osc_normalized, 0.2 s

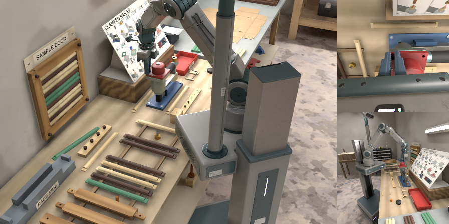R 493 242 191, 0 0 -100, 79 -62 0, 7. Base. Camera -1114 654 1179, 77 -24 -59, -31 -95 -1

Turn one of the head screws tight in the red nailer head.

[0.003, -0.002, 0.000, 0.000, 0.000, -0.018, 1.00, 0.000, 0.000, 0.000]
